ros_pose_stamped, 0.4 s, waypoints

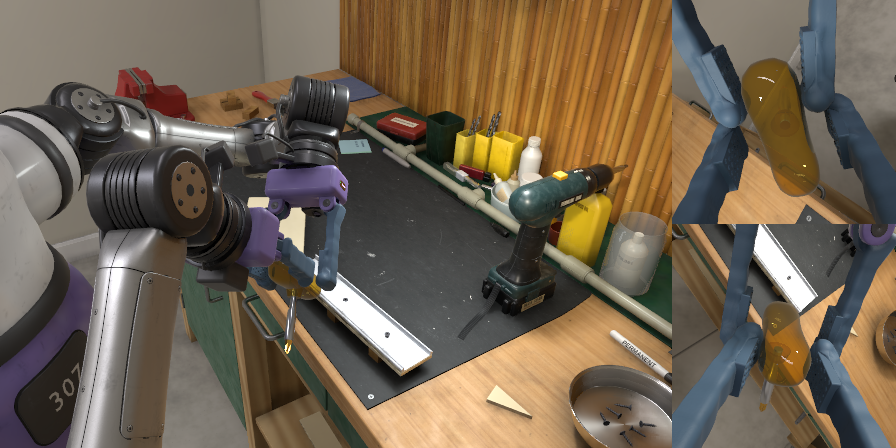R 389 109 1129, 24 61 -76, 96 -7 25, 31. L 396 131 1106, 11 -79 -60, -98 3 -22, 55. Camera 571 -353 1513, -22 81 -55, 97 26 0
right_pose: {position: {x: 0.3890, y: 0.1085, z: 1.1288}, orientation: {x: -0.656, y: -0.669, z: -0.322, w: 0.135}}
right_gripper: {position: 0.0306}
left_pose: {position: {x: 0.3958, y: 0.1312, z: 1.1063}, orientation: {x: 0.589, y: -0.675, z: 0.374, w: 0.242}}
left_gripper: {position: 0.0547}

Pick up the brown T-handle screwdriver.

right_pose: {position: {x: 0.3889, y: 0.1084, z: 1.1291}, orientation: {x: -0.656, y: -0.669, z: -0.323, w: 0.135}}
right_gripper: {position: 0.0207}
left_pose: {position: {x: 0.3957, y: 0.1312, z: 1.1062}, orientation: {x: 0.590, y: -0.673, z: 0.374, w: 0.241}}
left_gripper: {position: 0.0116}
